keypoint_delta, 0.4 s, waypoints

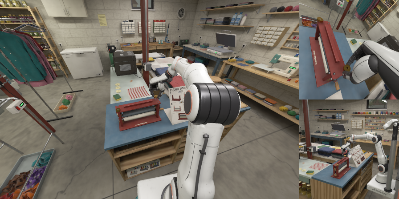R 49 465 640, 0 100 0, -89 0 46, 12, tips 23 42 176, 22 87 178, 9 64 89, -15 61 79, -31 60 72. Base. Camera 676, 0 62 78, 100 0 0

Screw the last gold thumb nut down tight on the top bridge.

R500508500486499501514499499t501515496i502485495m500500500r500501500l501500500 B500500500
